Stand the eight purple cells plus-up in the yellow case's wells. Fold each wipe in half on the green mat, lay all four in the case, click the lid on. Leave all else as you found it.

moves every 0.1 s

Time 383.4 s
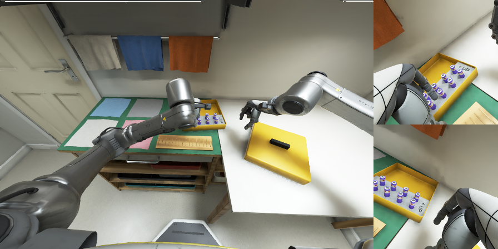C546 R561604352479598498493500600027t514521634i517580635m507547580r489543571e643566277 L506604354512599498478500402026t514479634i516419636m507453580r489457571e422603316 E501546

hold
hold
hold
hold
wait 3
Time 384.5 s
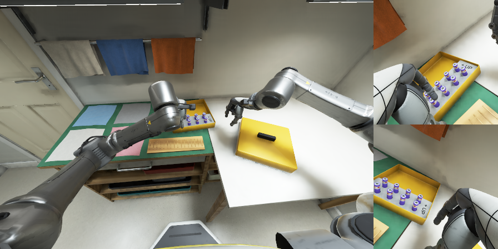C546 R550604357479598497485500599027t514521634i517580635m507547580r489543571e639567288 L496604354512599499486500401026t514479634i516419636m507453580r489457571e415604309 E496545

B503537500
B504544500
B505551500
B505558500
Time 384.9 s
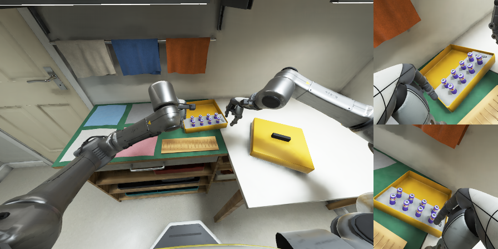C546 R551604357479598497485500599027t514521634i517580635m507547580r489543571e641567288 L496604354512599499486500401026t514479634i516419636m507453580r489457571e417604309 E496545

B505563500
B505567500
B506571500
B506573500
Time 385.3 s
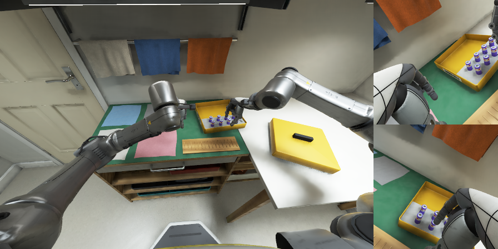C546 R551604357480598497485500599027t514521634i517580635m507547580r489543571e643567288 L496604354512599499486500401026t514479634i516419636m507453580r489457571e419604309 E496545

B506573500
B506572500
B506571500
B506569500
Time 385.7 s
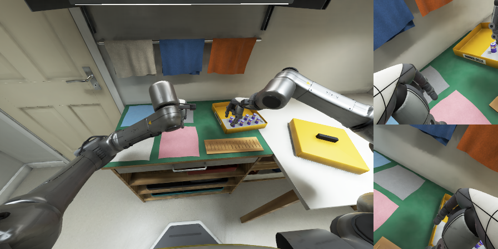C546 R551604357480598497485500599027t514521634i517580635m507547580r489543571e643566288 L496604354512599499486500401026t514479634i516419636m507453580r489457571e419604309 E496545

B505565501
B505560501
B504554500
B504547500
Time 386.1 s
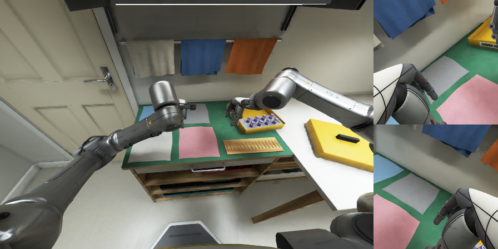C546 R552604357480598497485500599027t514521634i517580635m507547580r489543571e642566288 L497604354512599499486500401026t514479634i516419636m507453580r489457571e418604309 E496545

B503539500
B503531500
B502523500
B501514500
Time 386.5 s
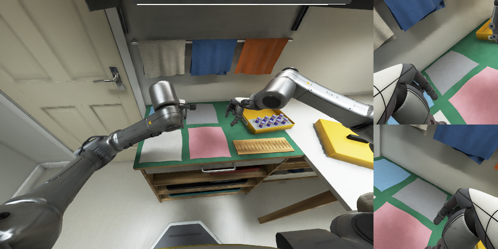C546 R552604357480598497485500599027t514521634i517580635m507547580r489543571e641566288 L497604354512599499486500401026t514479634i516419636m507453580r489457571e417604309 E496545

hold
hold
hold
hold
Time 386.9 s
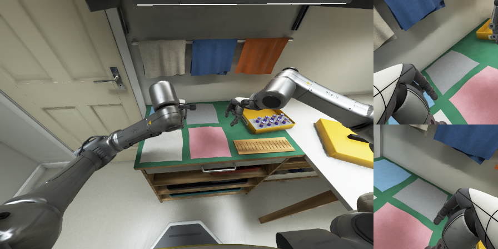C546 R551604357480598497485500599027t514521634i517580635m507547580r489543571e639566288 L496604354512599499486500401026t514479634i516419636m507453580r489457571e415604309 E496545

hold
R497504498 L501504498
R497511497 L506511498
R496520496 L511519498
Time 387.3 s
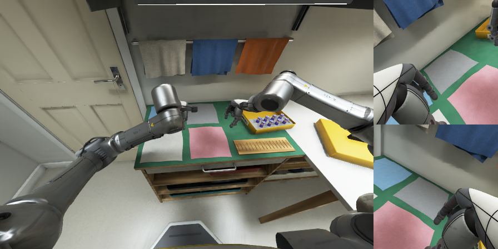C546 R551607356480598497485500599027t514521634i517580635m507547580r489543571e639568288 L498607353512599499486500401026t514479634i516419636m507453580r489457571e416605309 E496545

R495526496501501500500 L513525497501499499500
R494534495 L517531496
R493538494 L520537496501498499500
R492541494501500500500 L522539496
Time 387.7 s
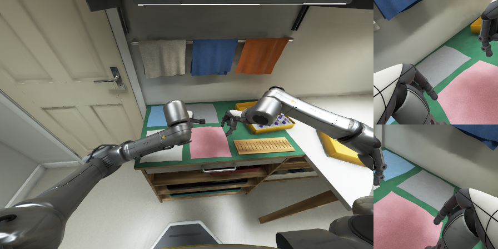C546 R548622355480598498486500599027t514521634i517580635m507547580r489543571e638575287 L506621353513599500488501401026t514479634i516419636m507453580r489457571e420611305 E496545

R493539495 L521538496500499499500
R495529496501501500500 L514531497500499499500e506512491
R497518497501501500500 L508522497501499499500
R498511498 L503514498
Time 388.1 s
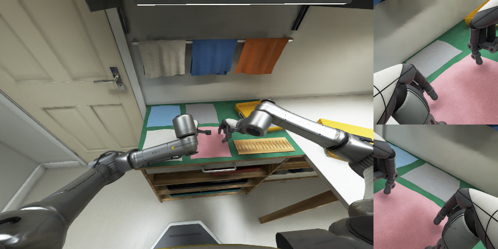C546 R547633354479598499487498599027t514521634i517580635m507547580r489543571e636582285 L512633352513599500489502401026t514479634i516419636m507453580r489457571e423617301 E496545

R499508498 L501510499
R499507499 L500508499
R499507499 L500507499
R499507499 L499507499
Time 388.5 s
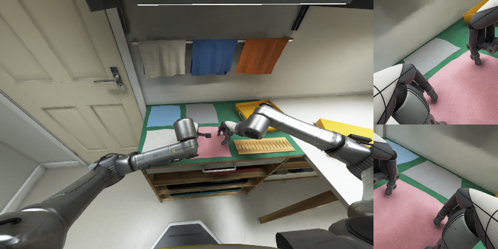C546 R547637354479598499487498599027t514521634i517580635m507547580r489543571e636584285 L512637352514599500489502401026t514479634i516419636m507453580r489457571e423619300 E496545

R499506499 L499506499
L499504499
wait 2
R499501499
L499501499
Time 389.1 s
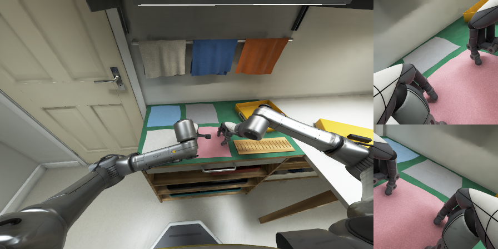C546 R547638354479598499487499599026t514521634i517580635m507547580r489543571e636585285 L512638352514599500489502401026t514479634i516419636m507453580r489457571e423619299 E496545

hold
Lt500501500
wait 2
Rt500502500i500499500 Lt500498500i500503500
Rt500507499i500495499m500500499r500500499 Lt501492499i501508499m500500498r500500499
Rt501512498i501490498m500500496r500500497 Lt501498500i500503500m499500500r500500501
Rt501518496i501485497r500500497 Lt500497500i500502500r500500501
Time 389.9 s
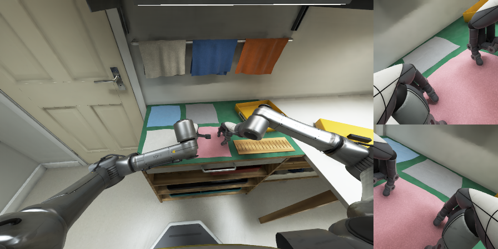C546 R547638354480598499487499599020t514525634i517575634m507547578r489544570e636585285 L512638352514599500489501401022t514477634i517425635m507453579r489457571e423620299 E496545

R499501500t501517496i501487497m500500497r500500497 Lt500491499i500507499m500500499r500500499
Rt499493502i499507502m500500502r500500503 Lt500498500i499500500m500500501r500499500
Lt500497500r500500501
Rt498489503i499508503r500500503 Lt500499500i499499500m500500501r500500501
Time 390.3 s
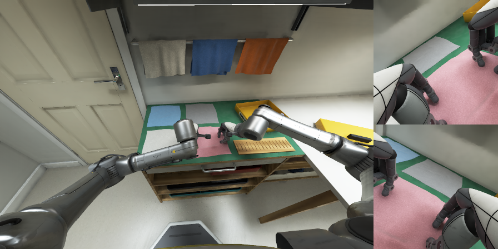C546 R547639354479598499487498599012t516532633i517574635m507547578r489543571e636586285 L512638352514599500489501401021t514476634i516425635m506453580r489456571e423620299 E496545

Rt498492502m500500502 Lt500494499i500506499m500500499r500500499
Rt499492501i500499500 Lt500498500i500501500m500499500r500500499
Rt499491501 Lt500497500i500501500
Rt499493501i500497499 Lt501491499i501505499m500500499r500500498
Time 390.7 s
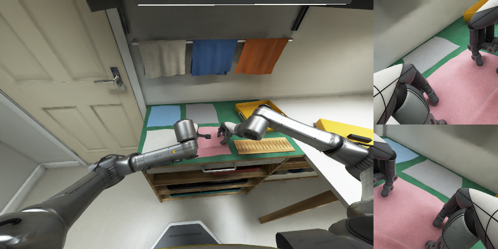C546 R547638354479598499487498599016t515529634i517575636m507547580r489543571e636585285 L512638352514599500489501401020t514476634i516427635m507453580r489456571e423620299 E496545

Lt501497500i500501500m500500501r500500501
Lt500496499i500501500m500500501r500500501
Lt501491498i501506499m500500499r500500499
Rt499495502 Lt501484497i501513497m500500496r500500497
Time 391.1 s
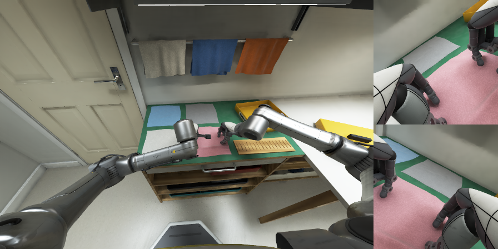C546 R547638354479598499487498599015t515529634i517573635m507547580r489543571e636585285 L512639352514599500489501401011t515470633i518433634m507453579r489456570e423620299 E496545

Lt501483496i501514496r500500497
Lt499504502i498492502m500500502r500500502
Lt498511503m500500502
Lt498511503m500500502
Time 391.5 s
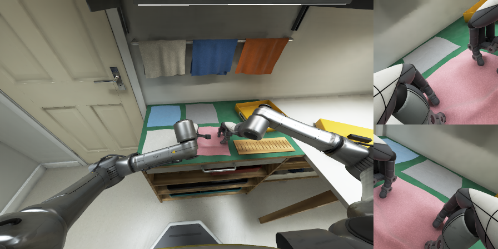C546 R547638354479598499487498599014t515529635i517573635m507547580r489543571e636585285 L512639352514599500489502401008t516466633i516430635m507453579r489456571e423620299 E496545

Rt499494500 Lt499509501m500500501
Lt498508501i500498500
Lt498508501
Rt500499500i499500500 Lt499506501i500501500
Ri500501500 Lt500499500i501504499
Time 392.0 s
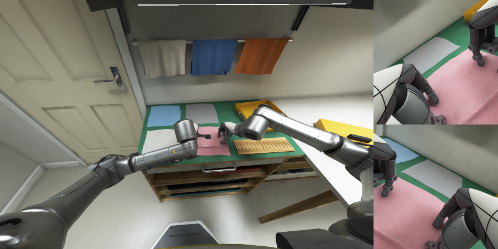C546 R547638354479598499487498599014t515529634i516573635m507547580r489543571e636585285 L512638352514599500489502401013t515470634i516429635m507453580r489456571e423620299 E496545

Rt500505499i500496499r500500499 Lt500492499i501510498m500500498r500500498
Rt501511498i502490498m500500497r500500497 Lt501486497i502514496m500500496r500500497
Rt501516496i502485496r500500497 Lt501486496i501512496r500500497
Rt501515496i501488497m500500496r500500497 Lt499507501i499491502m500500502r500500502
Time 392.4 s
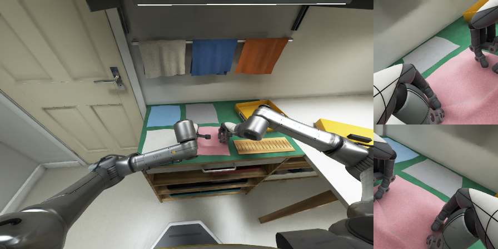C546 R547639354479598499487499599000t517541631i518561632m507547577r489543569e636585285 L512639352514599500489502401000t518457631i518442632m507453576r489456568e423620299 E496545

Rt500509497m500500497r500500497 Lt498512503i498487504m500500502
Rt498489504i498511504m500500504r500500503 Lt498508503i498491503m500500503
Rt498490503i499509503 Lt499498500i500503499m500500501
Rt498490503i499508503m500500502 Lt501491498i502511497m500500497r500500497
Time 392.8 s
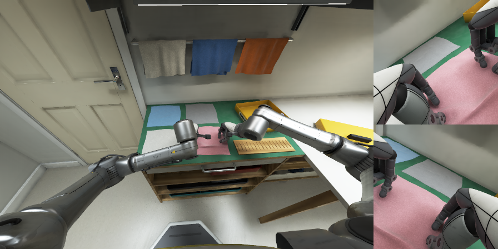C546 R547639354479598499487498599003t517538633i517567635m507547580r489543571e636586285 L512639352514599500489502401004t516464633i517434634m507453580r489456571e423620299 E496545

Rt499493502m500500501 Lt501490497i502511497
Rt499496501 Lt499503502i499495502m500500502r500500501
Rt500498501i500499500 Lt498507502i498492502
Rt500505499i500493498m500500499r500500499 Li499494502m500500502
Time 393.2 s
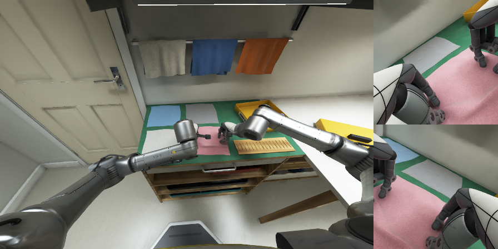C546 R547638354479598499487498599004t516536634i517567635m507547580r489544571e636585285 L512639352514599500489502401002t517461633i517434635m507453580r489456571e423620299 E496545

Rt501511497i502488496m500500496r500500497 Lt499507501m499500500
Rt501514496i502486496 Lt500503501
Rt501511496i502490497m500500496r500500497
Rt500505498i501496499m500500497r500500497 Lt500495499i500506498m500500499r500500499
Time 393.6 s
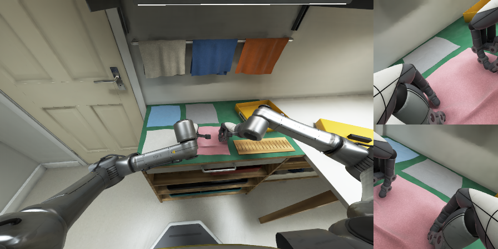C546 R547639354479598499487498599000t518546631i519556633m507547575r489544567e636586284 L512639352514599500489502401003t516463634i517434635m506453580r489456571e423620299 E496545

Rt499499501i500501501m500500497r500500497 Lt501489497i502512496m501500496r500500497
Rt499498501i499502501m500500497r500500497 Lt501485495i502515495
Rt499502500i499499500m500500497r500501497 Lt501489496m500500497r500500497
Rt499495502i499505502m499500508r500500507 Lt500490497m500500497r500500497
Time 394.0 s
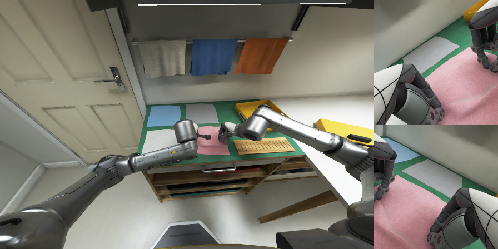C546 R547639354479598499487498599000t518544632i518558634m507547572r489544564e636586284 L512639352514599500489502401000t518456632i518442633m507453576r489456568e423620299 E496545

Lt500490497m500500497r500500497
Rt499502500i500498500m500501505r500500505 Lt500490497i501509497m500500497r500500497
Rt500509497i501490496m500500497r500501497 Lt501490496m500500497r500499497
Rt501511496i502488495r500500497 Lt501489496i502510496m500500497r500499497
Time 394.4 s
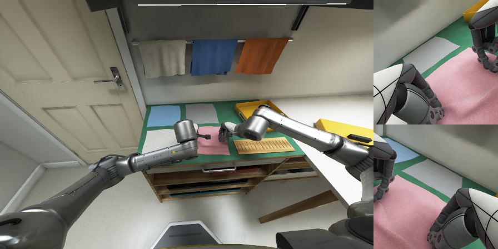C546 R547639354479598499487498599000t518545633i518557634m507547577r489544569e636585284 L512639352514599500489502401000t518456632i518442633m507453572r489456563e423620299 E496545

Rt500508497i501493497m500500497r500500497 Lt501489496i502510496m500500497r500499497
Rt500504499i501497499m500500497r500500497 Lt501489496m500500497
Rt499503500i500498500m500500497 Lt501489496m500499498r500499498
Rm500500497r500501497 Lt500489496m500499498r500498499
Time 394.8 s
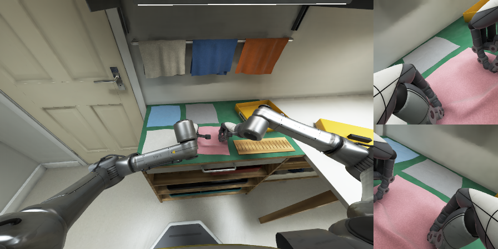C546 R547639354479598499487498599000t518545633i518558634m507547574r489544565e636586284 L512639352514599500489502401000t518455632i518442634m507452568r489454561e423620299 E496545

Rt500503499m500500497r500501497 Lt500490496
Rt500506498i501493498m500500497r500501497 Lt500489496
R499499499t500507497i501492497m500500497r500501497 Lt500489496i501511496
R499496499t500508497m500501497 L499497499t500489496
